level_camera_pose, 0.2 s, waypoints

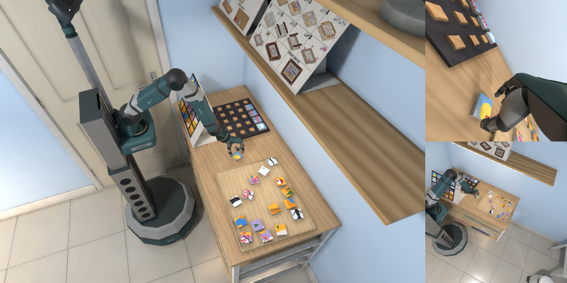R 76 1185 920, 11 95 -29, 94 -1 33, 37, tips 15 11 124, 15 83 126, 6 43 74. Base. Camera 1227, -4 76 65, 100 6 0
R519796480511595471594499533037t500500500i500500500m500500500 B500500500

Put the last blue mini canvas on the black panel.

R518796480528586457584500554037
